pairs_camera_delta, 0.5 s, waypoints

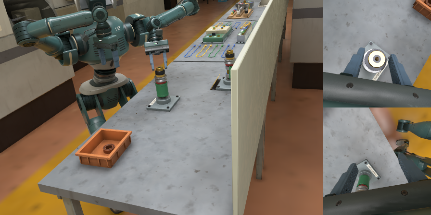R -224 -192 1300, 12 89 44, -74 -21 63, 80. L -10 -187 1376, 13 97 -21, -99 13 -1, 48. Base. Camera 617, -11 -89 -43

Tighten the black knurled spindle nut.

R: position x=+0 y=+0 z=+0 | L: position x=+32 y=-59 z=+17 rotation rx=+0.0 ry=+0.0 rz=+0.0 grip=+32 | base forward=+0 left=+0 turn_left=+0.0
